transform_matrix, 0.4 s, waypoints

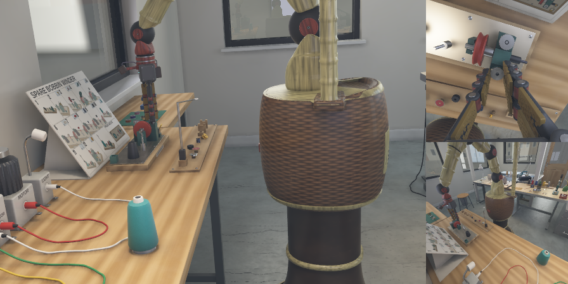R 579 -3 111, 0 -1 -100, 46 -89 0, 22. Base. Camera -77 1525 471, 27 -92 -28, -96 -26 -7
matrix: 0.889 0.457 -0.002 0.579 0.457 -0.889 -0.005 -0.003 -0.004 0.004 -1.000 0.111; gripper: 0.022
base: 0.000 0.000 0.000

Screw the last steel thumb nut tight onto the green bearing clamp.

matrix: 0.924 0.382 -0.005 0.578 0.382 -0.924 -0.013 -0.003 -0.010 0.010 -1.000 0.111; gripper: 0.037
